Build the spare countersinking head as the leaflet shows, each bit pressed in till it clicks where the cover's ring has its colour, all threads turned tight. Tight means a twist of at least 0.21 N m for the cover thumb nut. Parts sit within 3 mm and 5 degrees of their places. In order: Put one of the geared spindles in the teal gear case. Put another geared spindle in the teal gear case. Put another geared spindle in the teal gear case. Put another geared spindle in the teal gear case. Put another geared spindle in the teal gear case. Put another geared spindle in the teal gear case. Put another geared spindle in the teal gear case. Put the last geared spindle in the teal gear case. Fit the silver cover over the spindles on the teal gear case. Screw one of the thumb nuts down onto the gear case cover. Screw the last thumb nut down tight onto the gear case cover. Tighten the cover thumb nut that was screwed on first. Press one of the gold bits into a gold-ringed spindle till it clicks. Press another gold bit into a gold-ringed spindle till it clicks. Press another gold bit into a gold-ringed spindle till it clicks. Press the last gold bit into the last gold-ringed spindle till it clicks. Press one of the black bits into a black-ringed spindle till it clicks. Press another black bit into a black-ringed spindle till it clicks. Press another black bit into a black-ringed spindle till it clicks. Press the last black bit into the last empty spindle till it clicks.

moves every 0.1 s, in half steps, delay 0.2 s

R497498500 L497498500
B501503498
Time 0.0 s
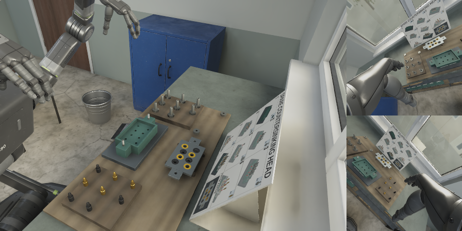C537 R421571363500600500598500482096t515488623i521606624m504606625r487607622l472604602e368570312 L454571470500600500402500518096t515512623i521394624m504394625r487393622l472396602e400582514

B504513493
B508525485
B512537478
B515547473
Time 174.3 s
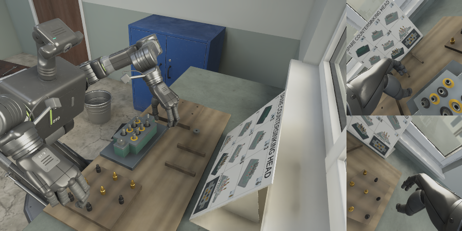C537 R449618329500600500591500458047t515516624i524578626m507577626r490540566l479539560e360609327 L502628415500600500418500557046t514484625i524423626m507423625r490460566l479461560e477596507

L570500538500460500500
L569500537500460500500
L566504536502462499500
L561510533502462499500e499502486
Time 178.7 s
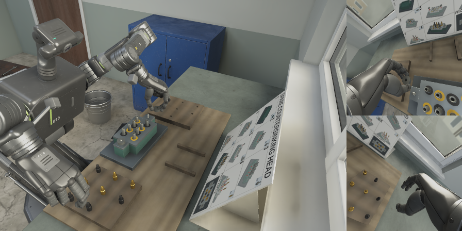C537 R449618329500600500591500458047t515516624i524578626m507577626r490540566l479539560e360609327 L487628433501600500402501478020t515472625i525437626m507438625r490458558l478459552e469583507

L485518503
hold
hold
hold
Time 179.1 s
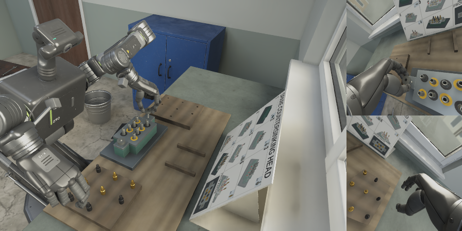C537 R449618329500600500591500458047t515516624i524578626m507577626r490540566l479539560e360609327 L483631433500600500403500477020t515472625i525437626m507438625r490458558l478459552e469583506

hold
hold
L498500504
hold
L498502504
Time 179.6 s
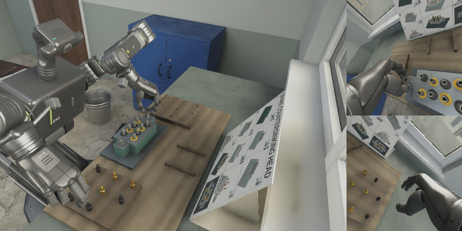C537 R449618329500600500591500458047t515516624i524578626m507577626r490540566l479539560e360609327 L482631433500600500403500478020t515472625i525437626m507438625r490458558l478459552e469583506

L500504503
L500508503
L500510503
L500512503
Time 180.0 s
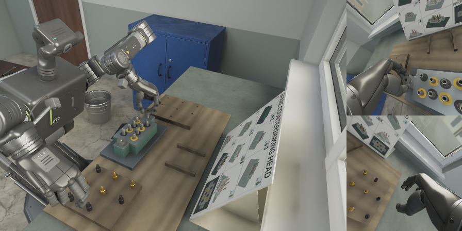C537 R449618329500600500591500458047t515516624i524578626m507577626r490540566l479539560e360609327 L482632433500600500403500478020t515472625i525437626m507438625r490458558l478459552e469584506

L500510503
L500508503
L500504503
L498502504500504500500
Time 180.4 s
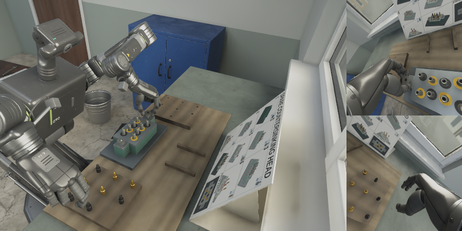C537 R449618329500600500591500458047t515516624i524578626m507577626r490540566l479539560e360609327 L483634433500600500403500478020t515472625i525437626m507438625r490458558l478459552e470585506

L498500504498538501500
L500500503498574501500e515526565
L500498503498598501500
L497496502499596498500
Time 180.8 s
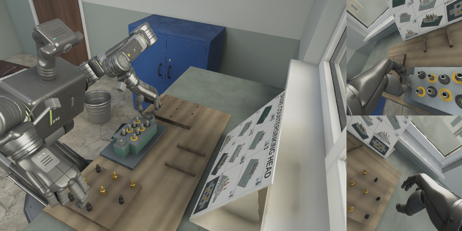C537 R449618329500600500591500458047t515516624i524578626m507577626r490540566l479539560e360609327 L483635433499600500400499501020t515472625i525436626m507437625r490458558l478459552e472587512

L497496502499564498500
hold
hold
hold
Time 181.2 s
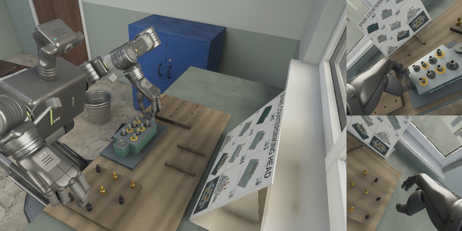C537 R449618329500600500591500458047t515516624i524578626m507577626r490540566l479539560e360609327 L483635433500600500411500545020t516471625i525436626m507437625r490458558l478459552e474594523

hold
L498498501t501495499i499504499m500501500
L502498499t501500500i500501500m500501500
L506498498t500501500i500499500m500499500
L511500495t500501500i500498500m500498500
L519502491500500500500t500501500i500497500m500497500
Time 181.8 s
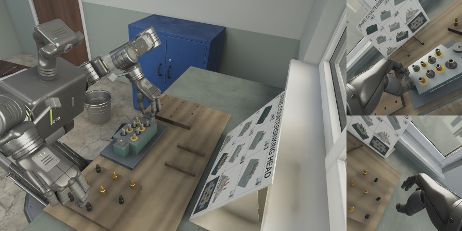C537 R449618329500600500591500458047t515516624i524578626m507577626r490540566l479539560e360609327 L483635433500600500411500545022t515473625i525436626m507437625r490458558l478459552e474594523

L523502491t501500499i500496500m500496500
L524502500t501502499i500491500m500492500r500500502l500501502
L523502508t501500498i499491499m500491500r500500504l501502503e500502510
L527502510t501496498l501503503
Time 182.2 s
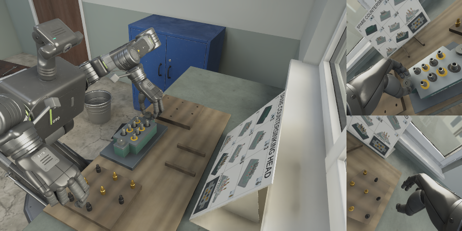C537 R449618329500600500591500458047t515516624i524578626m507577626r490540566l479539560e360609327 L486635432500600500411500545037t515485626i525432626m507433625r490458558l478459553e475595522

L528498504t500492498r500500503l501502503
L525498497t500488499r500500502l500500502
L519496486t501486499r500500502l500500502
L511498477t504485499r500500502
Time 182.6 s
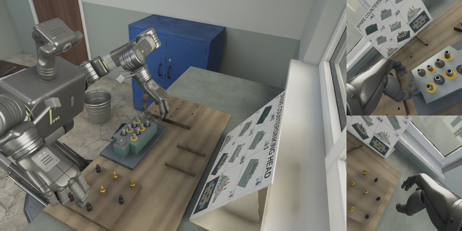C537 R449618329500600500591500458047t515516624i524578626m507577626r490540566l479539560e360609327 L490636433500600500411500545052t513491624i524424625m507425625r490458562l479462556e475596523

L500498473t507487499i500501500l501500502
L488498474t508492500
L479498481t508498501r500501501
L473498490t507503502l500499501
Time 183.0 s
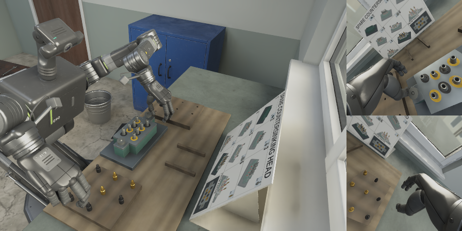C537 R449618329500600500591500458047t515516624i524578626m507577626r490540566l479539560e360609327 L493636428500600500411500545033t513473622i524425625m507425625r490458565l479462559e476596519

L473498500t505507502r500501501
L474498512t503510502
L478500521t500511502
L487500527t497513502
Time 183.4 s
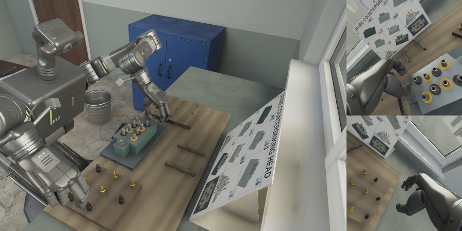C537 R449618329500600500591500458047t515516624i524578626m507577626r490540566l479539560e360609327 L489635426500600500411500545032t520471623i524425625m507425625r490459566l479461560e476595517

L497500530t494513501
L508500529t492511500
L517500527t490506500
L525500517t489500500e499504513
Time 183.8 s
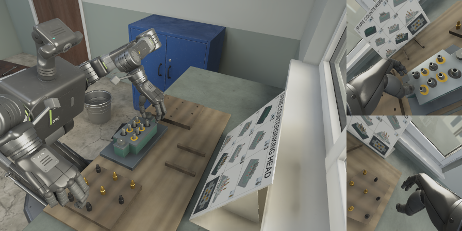C537 R449618329500600500591500458047t515516624i524578626m507577626r490540566l479539560e360609327 L486636430500600500411500545045t524485625i524425625m507425625r490460566l479461560e475595521

L526500506t490495500e499500506
L524498492t494492499
L517498485t499491499
L508498480t502492499
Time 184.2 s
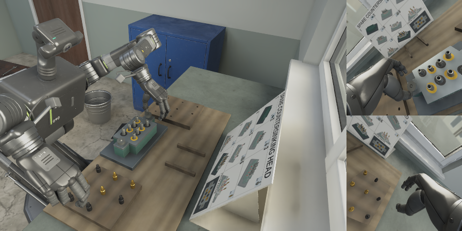C537 R449618329500600500591500458047t515516624i524578626m507577626r490540566l479539560e360609327 L491636433500600500411500545050t510490625i524425625m507425625r490460566l479461560e475596523

L499498478t505493500
L489498478t508494501
L480498480t511496501
L472498488t512500501
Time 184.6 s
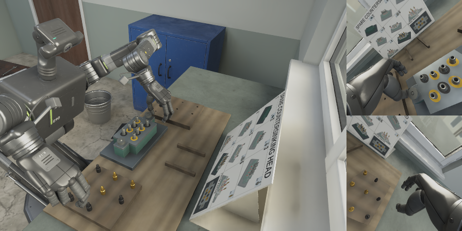C537 R449618329500600500591500458047t515516624i524578626m507577626r490540566l479539560e360609327 L493636429500600500411500545041t506481623i524425625m507425625r490460566l479461560e476595519

L469500498t512505502
L471500511t509510502
L477502519t504513502
L487500527t499513501
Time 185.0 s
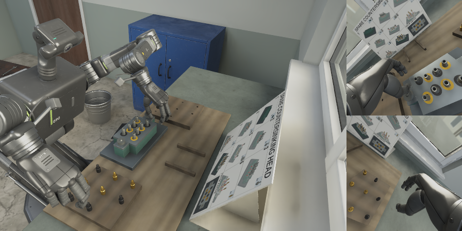C537 R449618329500600500591500458047t515516624i524578626m507577626r490540566l479539560e360609327 L489635426500600500411500545032t519472623i524425625m507425625r490460566l479461560e475594517

L497500530t495512501
L507500530t494509500
L516500525t492505500
L523500518t491500500
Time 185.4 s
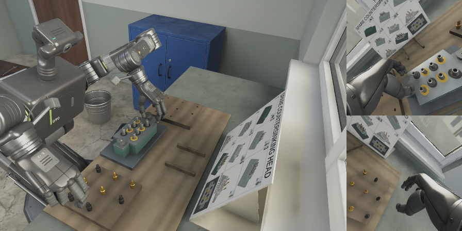C537 R449618329500600500591500458047t515516624i524578626m507577626r490540566l479539560e360609327 L486636430500600500411500545046t524486625i524425625m507425625r490460566l479461560e475595521

L527498507t490495500
L525498497t492490500
L519498486t495487500
L510498480t500486500
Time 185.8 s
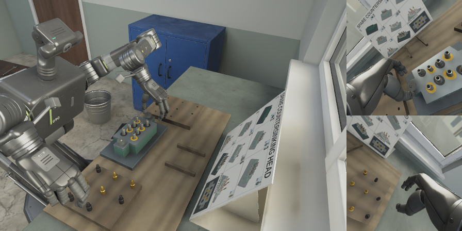C537 R449618329500600500591500458047t515516624i524578626m507577626r490540566l479539560e360609327 L490636433500600500411500545054t513494624i524425625m507425625r490460566l479461560e476597523

L501498477t504487499e500492476
L491498477t508489499e498490474
L481498481t509494500e498490480
L482498489t510499501
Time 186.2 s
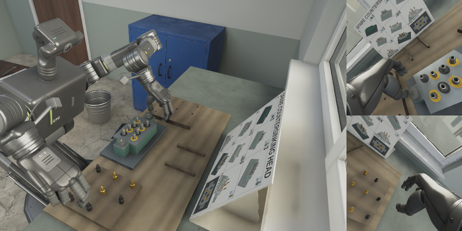C537 R449618329500600500591500458047t515516624i524578626m507577626r490540566l479539560e360609327 L493636429500600500411500545039t507479623i524425625m507425625r490460566l479461560e476596519

Lt509504501
Lt507507501
Lt504509501
Lt501509501
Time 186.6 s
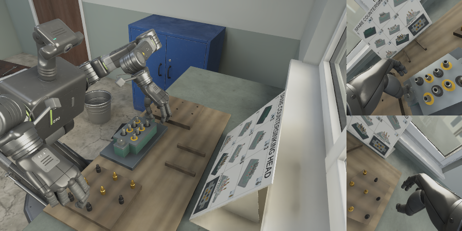C537 R449618329500600500591500458047t515516624i524578626m507577626r490540566l479539560e360609327 L491636426500600500411500545033t517473623i524425625m507425625r490460566l479461560e476595517

L494500505t498508501
L485500506t497509501
L477498509t495509501
L476498518t494511501
